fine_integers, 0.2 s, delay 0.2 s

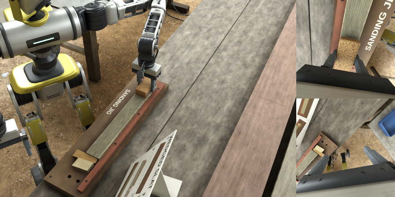R 503 -238 1057, 0 0 -100, 0 -100 0, 110. L 251 344 870, 0 1 -100, -85 -53 0, 51. Base. Camera 1164 -173 1848, -61 35 -71, 49 87 1
50314,-23780,105716,31416,5,22,11000,25052,34401,87012,-27407,15218,48,5100,0,0,0

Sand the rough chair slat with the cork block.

50375,-23767,105700,31420,6,6,11000,30629,25490,86610,-27453,15219,-3,4099,-15,-7,1
